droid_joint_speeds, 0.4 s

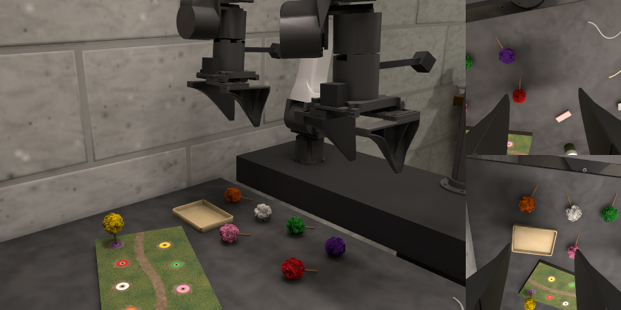R joints 0 -11 111 76 89 -1, 254 -299 188, 8 2 -100, -2 100 2, 69. L joints 50 32 61 90 92 46, 276 5 189, 0 6 -100, 7 100 6, 75. Camera 802 340 390, -60 -74 -31, -77 63 -1

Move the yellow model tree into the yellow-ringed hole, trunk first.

[0.21, 0.40, -0.22, -0.17, 0.25, -0.51, 0.12, -0.12, -0.22, 0.43, -0.10, 0.00, -0.08, 0.00]
